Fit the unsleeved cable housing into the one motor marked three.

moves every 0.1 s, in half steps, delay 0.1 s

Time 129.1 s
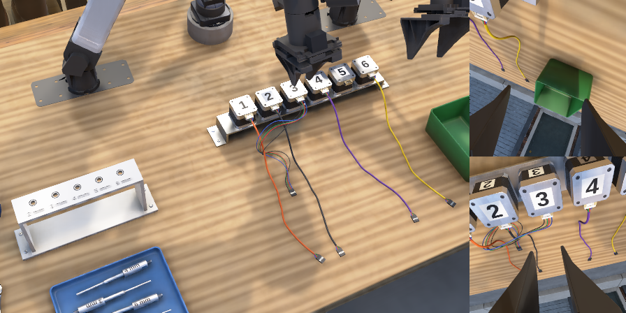C555 R539707441528589465591487539028 L600717460503576435589528537075

hold
hold
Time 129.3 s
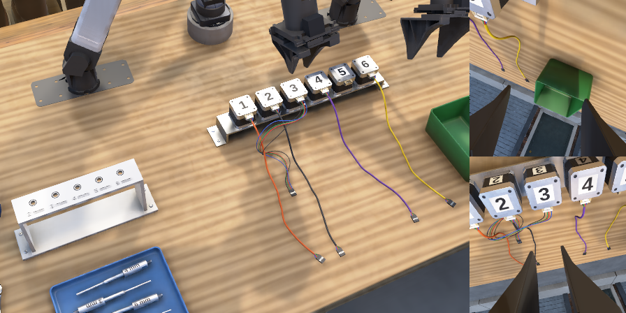C555 R537705442527589464591489540028 L600717460503576435589528537075

hold
hold
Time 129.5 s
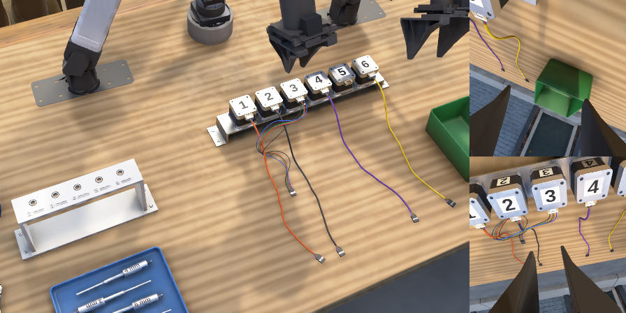C555 R536705442526590464591490540028 L600717460503576435589528537075

R491476498494498498500
hold
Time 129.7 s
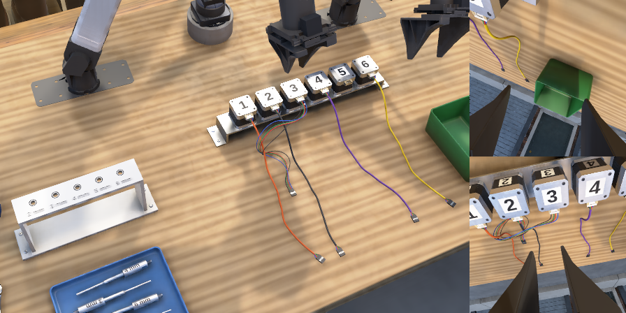C555 R536705442526590464591490540028 L600717460503576435589528537075

hold
hold
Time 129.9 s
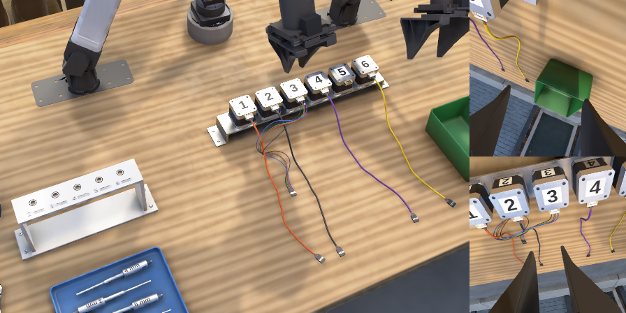C555 R536705442526590464591490540028 L600717460503576435589528537075

hold
hold
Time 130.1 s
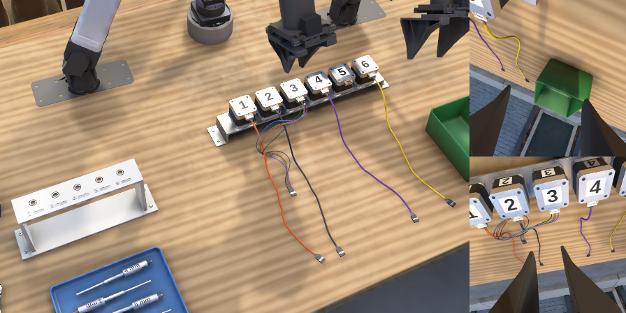C555 R536705442526590464591490540028 L600717460503576435589528537075

hold
hold
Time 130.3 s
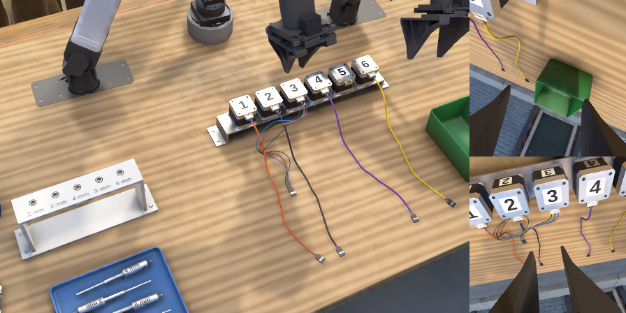C555 R536705442526590464591490540028 L600717460503576435589528537075

done
